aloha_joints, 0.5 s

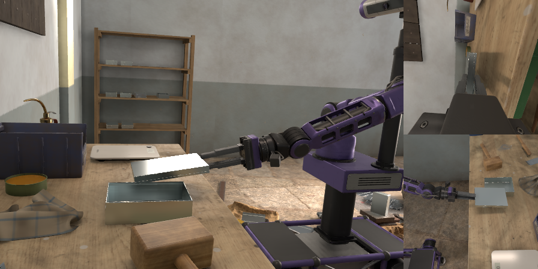R joints -91 69 -69 106 50 -14 112, 609 319 80, 98 -4 -21, -21 1 -98, 18. Torso joints 57. Camera 838 1155 317, -24 -95 -19, -97 24 6
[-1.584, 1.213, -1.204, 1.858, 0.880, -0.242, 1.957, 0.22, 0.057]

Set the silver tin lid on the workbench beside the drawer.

[-1.538, 0.991, -1.075, 2.182, 0.631, -0.566, 2.062, 0.16, 0.056]
